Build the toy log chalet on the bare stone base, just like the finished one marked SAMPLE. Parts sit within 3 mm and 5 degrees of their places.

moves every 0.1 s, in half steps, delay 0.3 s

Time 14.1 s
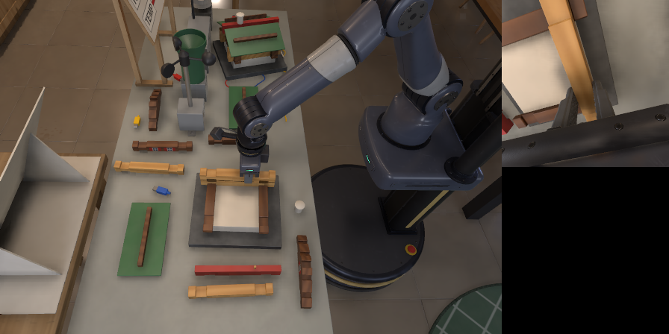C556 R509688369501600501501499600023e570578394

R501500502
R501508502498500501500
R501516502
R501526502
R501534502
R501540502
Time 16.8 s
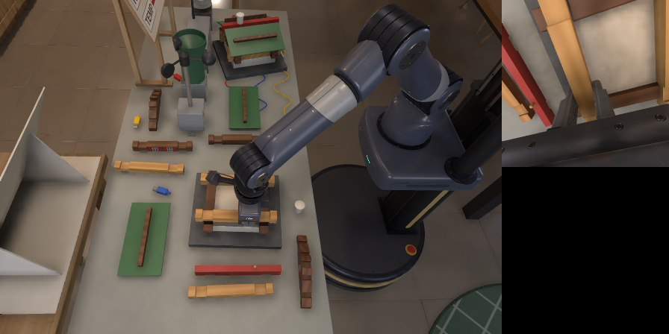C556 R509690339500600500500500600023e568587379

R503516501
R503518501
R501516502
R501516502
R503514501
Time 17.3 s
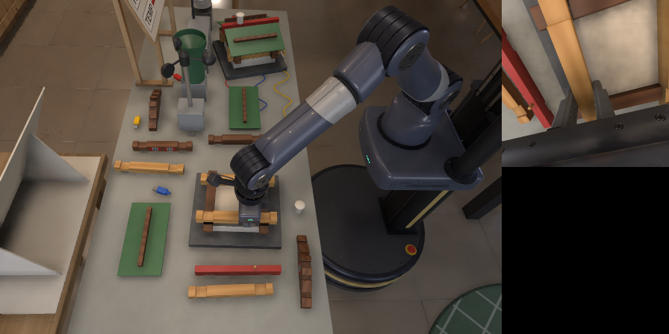C556 R509692339500600500500500600023e568588378

hold
hold
R504500503499500498514
hold
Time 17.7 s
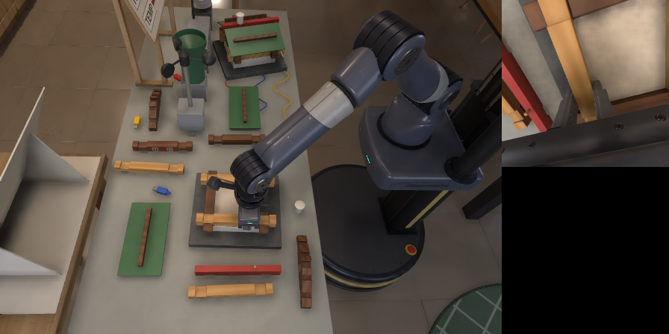C556 R509696339500600500500500600023e567589377

R501500502
hold
hold
hold
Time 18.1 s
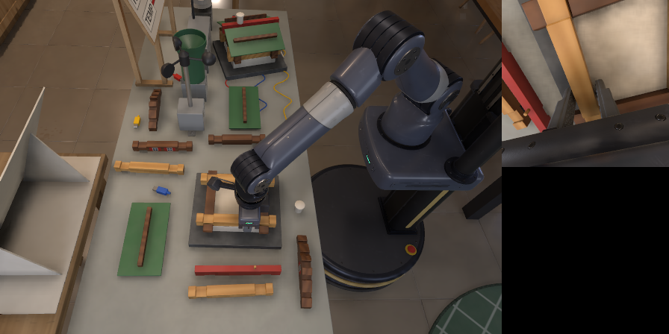C556 R509696339500600500501500600031e567589377

R501480502
R501460506500500500511
R501448530
R498450558
R498462586500498500500
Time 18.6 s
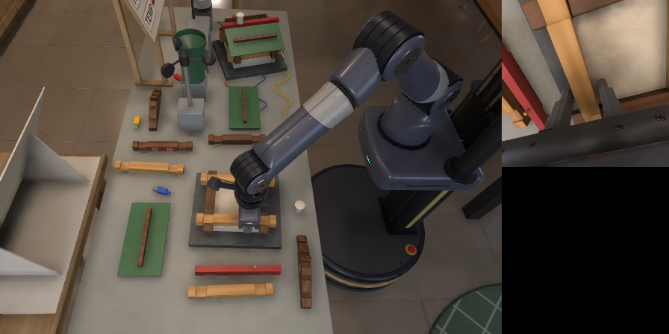C556 R509696339501600500500500600037e567589378

R499478604
R496490612500498500500
R496496612500498500500
R497502614502498499500
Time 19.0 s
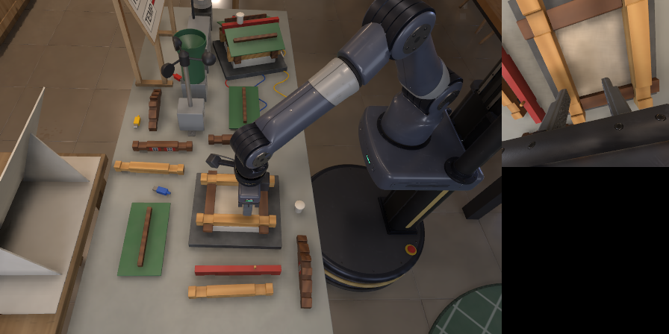C556 R508686347500600500500500600048e570581385

R497504614502498499500
R497508614500496500500
R495512610
R496518612502498499500
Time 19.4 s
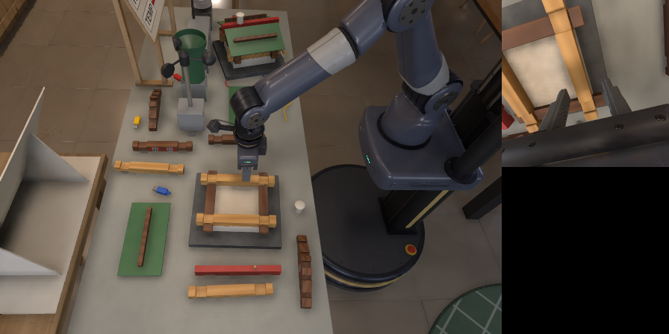C556 R507684374500600499498501600048e571576397

R498524607502498499500
R499534597
R498538579
R500536548
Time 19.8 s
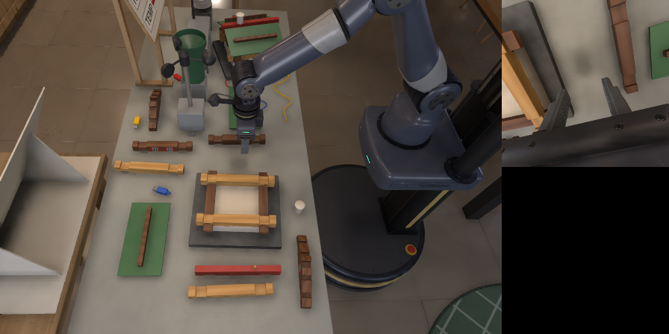C556 R506687395501600499497501600048e570575408

R500530525501498502500
R502516508
hold
hold
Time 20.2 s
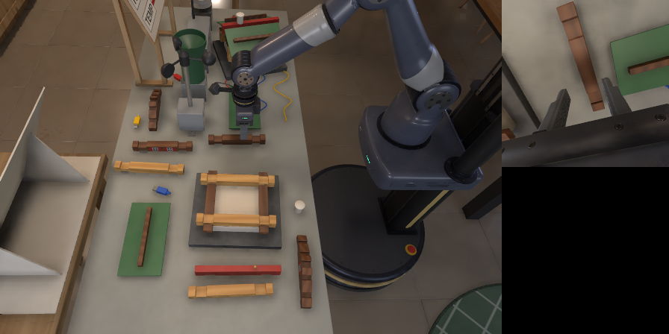C556 R505695415501600499496501600048e565578416

hold
hold
hold
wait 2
R499516498
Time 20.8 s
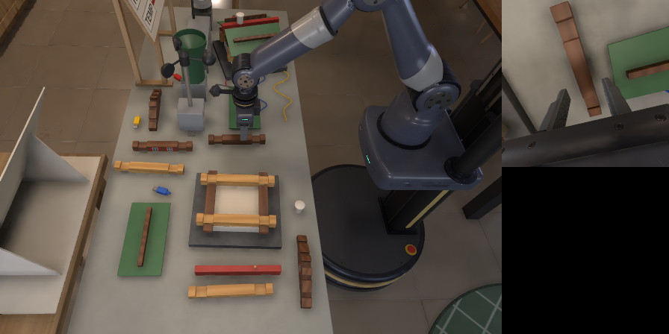C556 R505697416500600500495500600048e565579417

R499532498500500500492
R500540500
R500536500
R503530501
R503520501
hold
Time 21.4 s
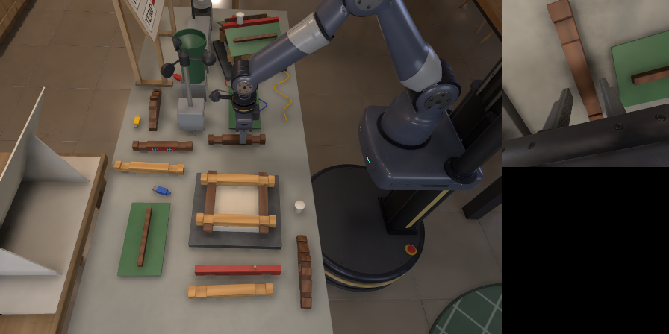C556 R504703415501600500495500600040e561582416

R500502500
hold
R501498502500500500460
hold
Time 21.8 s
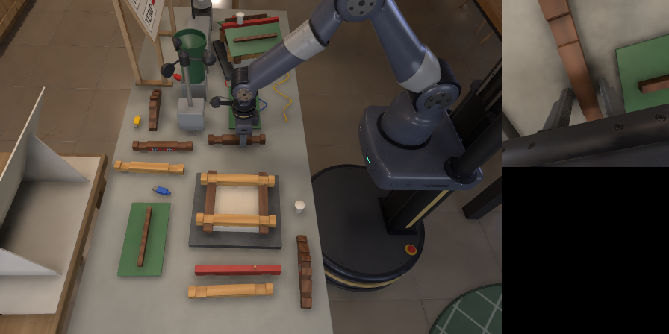C556 R505708415501600500495500600040e559585416

hold
hold
hold
hold
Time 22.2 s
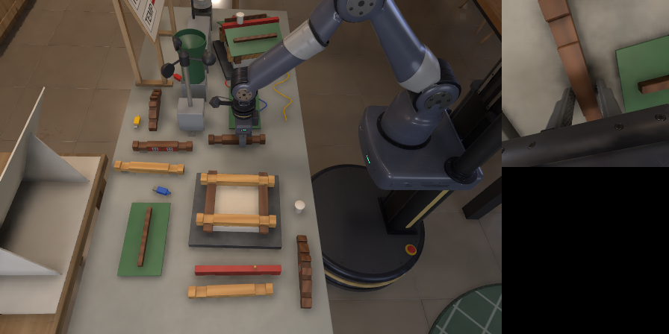C556 R504708415501600500495500600030e559585416

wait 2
R502478499
R500456496500494500500
R495444482500482500500
R489440467500470500500
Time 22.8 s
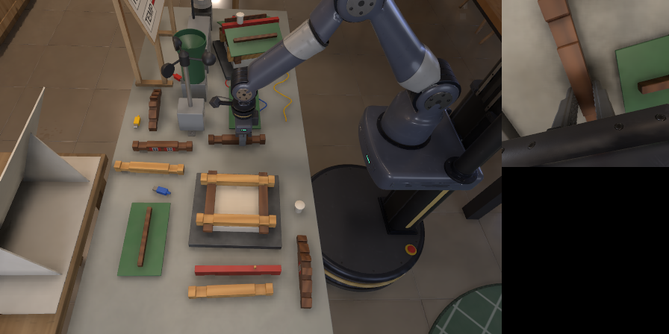C556 R504708415501600500495500600023e559585416

R485448458500466500500
R484458456500464500500
R483466454500464500500
R486470455500464500500
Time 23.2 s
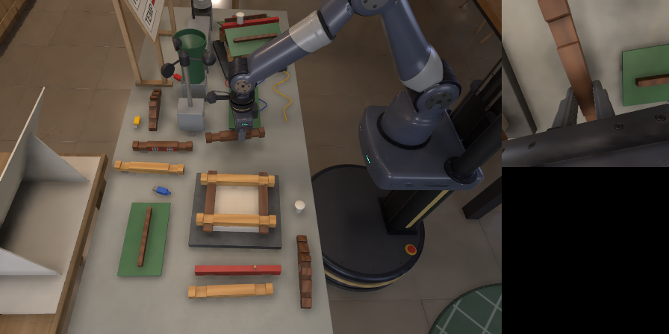C556 R503696410500600500479500598023e564580414

R486472455500464500500
R484476456500464500500
R483478457500464500500
R485480458500464500500
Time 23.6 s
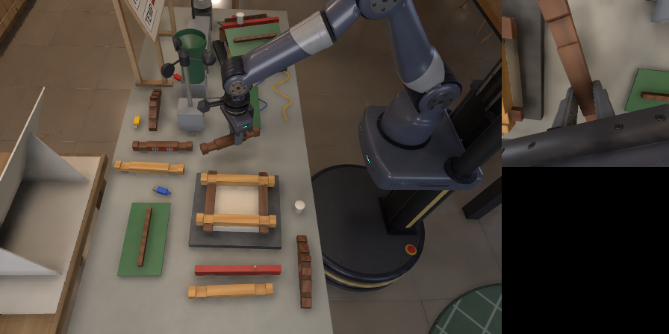C556 R499689400501600501453500589023e565579410

R485482458499464498500
R485482458500464500500
R485484458498466501500
R485484453498464501500
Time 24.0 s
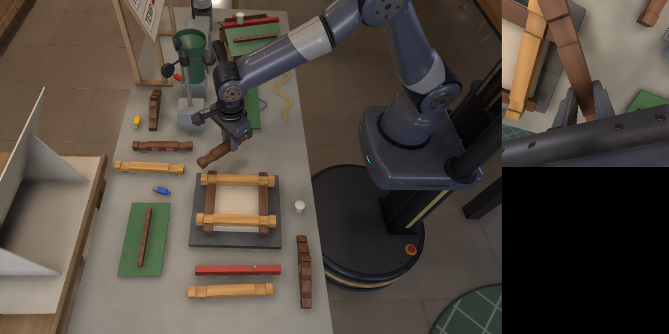C556 R496684390501600501431500572023e565580405

R483486454500464500500
R483488454500464500500
R484490451500464500500
R483490450500464500500
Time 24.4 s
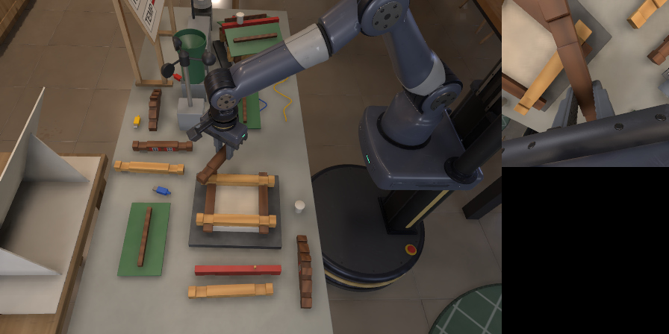C556 R493682382500600501416500554023e564582400

R481496446500464500500
R480502445498466501500
R481514446498468501500
R485522458500474500500
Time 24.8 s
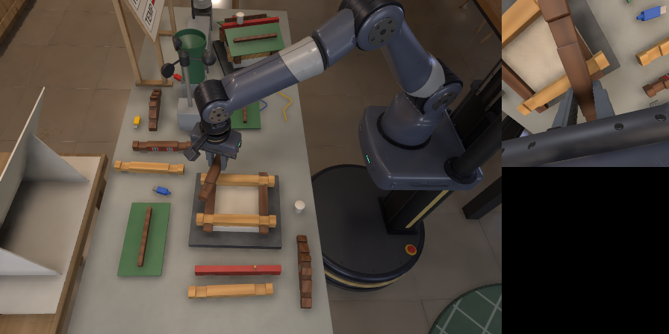C556 R488679369500600501403500526023e561586395

R493528474500482500500
R498524492498490501500
R501512502
hold
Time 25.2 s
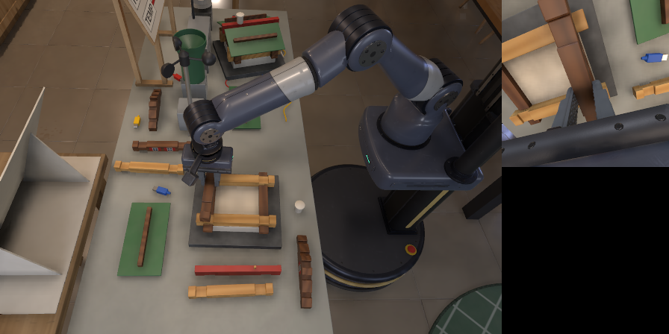C556 R485682359500600501400500506023e557594389

hold
hold
R502506499
R503514498
R504520500
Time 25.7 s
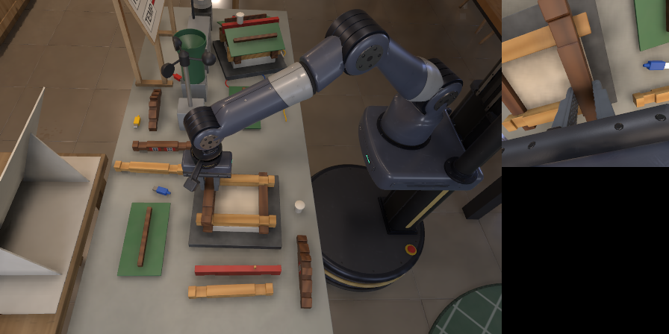C556 R484686358500600501400500501023e556596388

R503518501
R501514502
R501512502
hold
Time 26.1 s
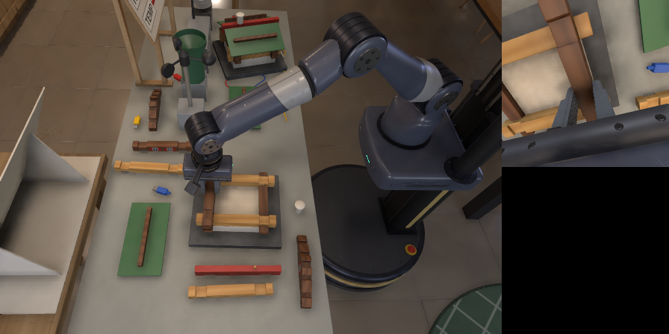C556 R484690358500600501400500501023e556597388

hold
R501500502500500500515
hold
hold
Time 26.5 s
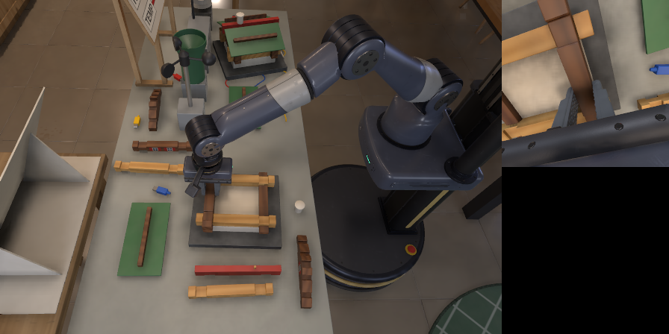C556 R484692358500600501400500501023e555598387

hold
R503498501
hold
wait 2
R501478502
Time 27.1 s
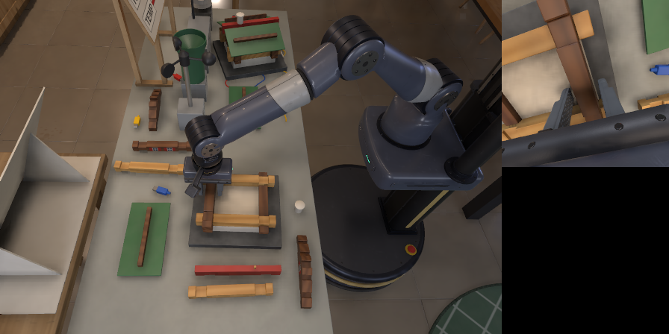C556 R484692358500600501400500501038e555598387

R500460504500502500510
R499448519499512503500
R497450536499522503500
R493460550499530503500
R492474555502534503500
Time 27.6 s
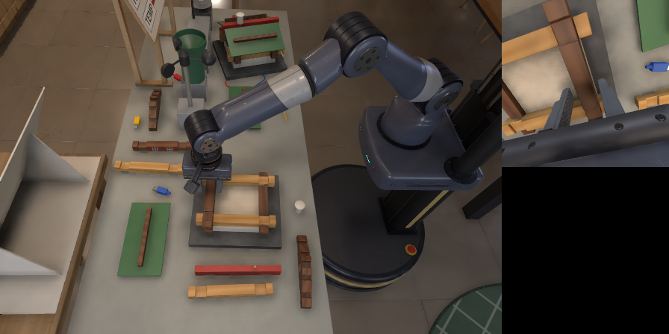C556 R484687358500600501400500503043e556597388

R494482554502534503500
R494486554502536503500
R493490552500536504500
R494494554500536504500
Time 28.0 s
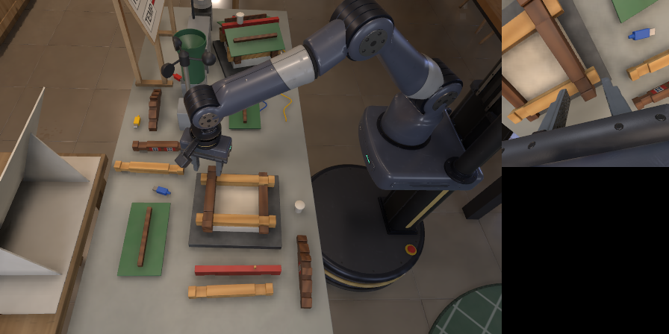C556 R482680369498600501403497525048e558591393

R493500557502534503500
R493504557504534503500
R494510554502530503500
R494514547501526502500
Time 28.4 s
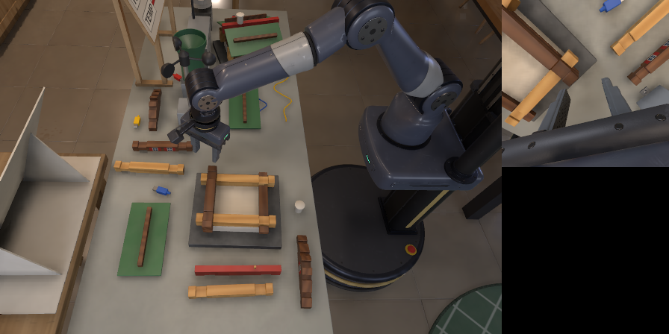C556 R480678380496600503414495550048e559588398

R497518531501518502500
R500518516501512502500
R502512508
hold
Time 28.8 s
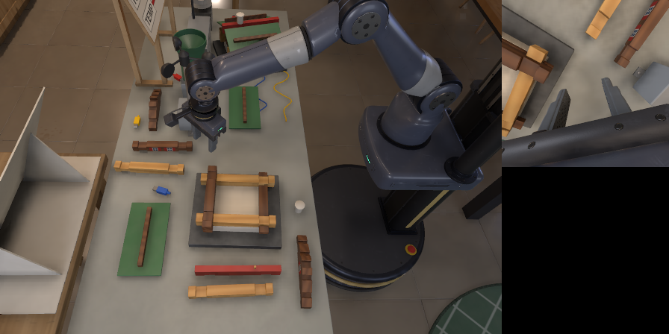C556 R478681390495600505426493567048e557589403

hold
hold
B503502500
B513509501
B526518501
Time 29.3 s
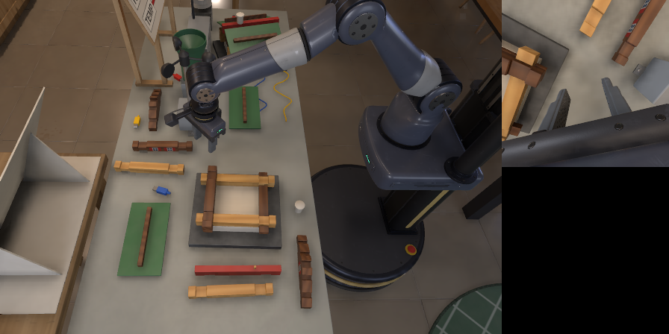C556 R478683392495600506429492570048e557589403

B537526501
B542530502
B540529502
B534524502
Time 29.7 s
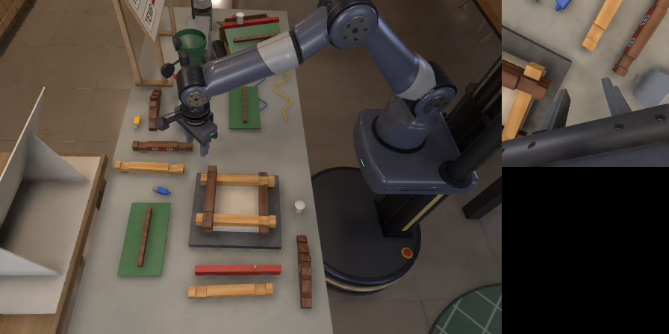C556 R471683386494600506429492570048e551589399

B525517501
B512508501
hold
hold
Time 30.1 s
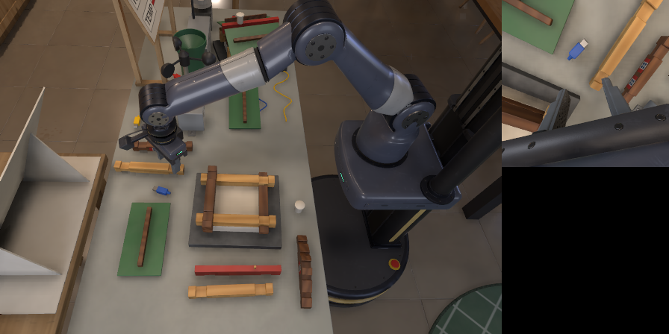C556 R455684373495600506428492569048e535589387

hold
hold
R500488516500508500500
R496478534501518502500
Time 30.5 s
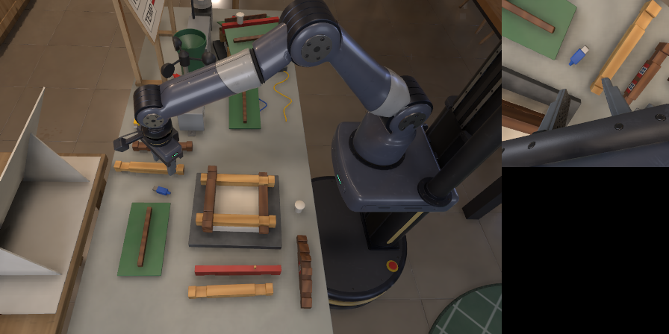C556 R454683372495600506428492569048e532589384

R493486552502526503500
R492502559504532503500
R491512562503536501500
R492516559504536503500
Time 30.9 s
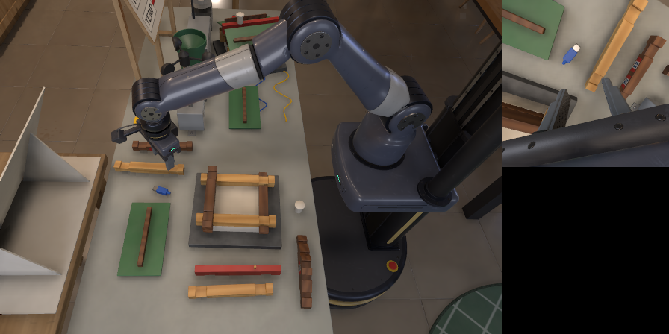C556 R453681377494600507435491575048e532588386

R492520559504536503500
R494522554504536503500
R493526552504538503500
R493530552504536503500
